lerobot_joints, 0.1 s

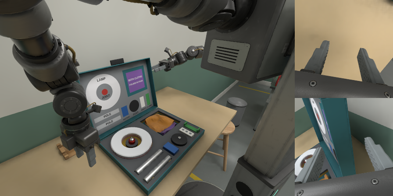R joints 60 18 -82 80 -20 16 64, 558 106 271, 6 96 -26, 98 -11 -17, 70. L joints 64 108 -111 119 -45 -13 32, 145 592 164, 0 0 -100, -88 -47 0, 50. Torso joints 900. Base. Camera -225 582 546, 77 -43 -47, -48 -88 2
{"right_j1.pos": 59.5, "right_j2.pos": 18.3, "right_j3.pos": -82.3, "right_j4.pos": 80.2, "right_j5.pos": -19.7, "right_j6.pos": 16.4, "right_j7.pos": 64.2, "right_grip.pos": 63, "left_j1.pos": 64.5, "left_j2.pos": 108.4, "left_j3.pos": -111.4, "left_j4.pos": 119.3, "left_j5.pos": -45.2, "left_j6.pos": -13.2, "left_j7.pos": 32.2, "left_grip.pos": 45, "t1.pos": 899.5, "forward.pos": 0.0, "left.pos": 0.0, "turn_left.pos": 0.0}

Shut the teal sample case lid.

{"right_j1.pos": 59.2, "right_j2.pos": 14.5, "right_j3.pos": -82.6, "right_j4.pos": 76.6, "right_j5.pos": -19.4, "right_j6.pos": 15.9, "right_j7.pos": 63.5, "right_grip.pos": 60, "left_j1.pos": 64.5, "left_j2.pos": 108.3, "left_j3.pos": -111.5, "left_j4.pos": 119.2, "left_j5.pos": -45.1, "left_j6.pos": -13.2, "left_j7.pos": 32.1, "left_grip.pos": 45, "t1.pos": 899.5, "forward.pos": -0.1, "left.pos": 0.0, "turn_left.pos": 0.0}
